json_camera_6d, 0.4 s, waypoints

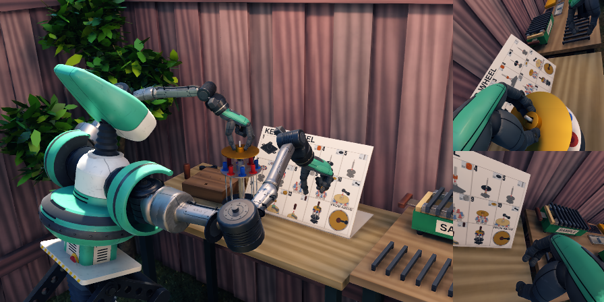R 262 114 1478, -3 87 50, 93 -17 34, 34, tips 15 22 124, 24 71 126, 6 71 126, -10 40 66, -22 39 59. L 47 -16 1701, 5 97 24, -100 5 -1, 24, tips 16 -27 124, 24 -65 125, 6 -65 125, -10 -43 56, -22 -42 51. Base. Camera 888, -5 -93 -36
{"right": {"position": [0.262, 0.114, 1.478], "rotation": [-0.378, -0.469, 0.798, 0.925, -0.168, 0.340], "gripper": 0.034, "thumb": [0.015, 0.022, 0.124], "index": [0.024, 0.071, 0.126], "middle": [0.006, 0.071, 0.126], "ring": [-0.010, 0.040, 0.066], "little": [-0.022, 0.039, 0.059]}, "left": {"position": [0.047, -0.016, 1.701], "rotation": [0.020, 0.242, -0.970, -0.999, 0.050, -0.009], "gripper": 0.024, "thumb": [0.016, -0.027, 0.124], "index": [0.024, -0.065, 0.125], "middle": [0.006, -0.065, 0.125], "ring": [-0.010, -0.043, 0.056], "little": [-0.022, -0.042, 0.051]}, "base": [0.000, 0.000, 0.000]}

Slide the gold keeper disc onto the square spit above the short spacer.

{"right": {"position": [0.262, 0.114, 1.477], "rotation": [-0.378, -0.469, 0.798, 0.925, -0.168, 0.340], "gripper": 0.034, "thumb": [0.015, 0.023, 0.124], "index": [0.024, 0.071, 0.126], "middle": [0.006, 0.071, 0.125], "ring": [-0.010, 0.040, 0.066], "little": [-0.021, 0.040, 0.059]}, "left": {"position": [0.047, -0.013, 1.702], "rotation": [0.021, 0.242, -0.970, -0.999, 0.051, -0.009], "gripper": 0.009, "thumb": [0.017, -0.051, 0.116], "index": [0.022, -0.053, 0.121], "middle": [0.006, -0.054, 0.121], "ring": [-0.010, -0.043, 0.056], "little": [-0.021, -0.041, 0.051]}, "base": [0.000, 0.000, 0.000]}
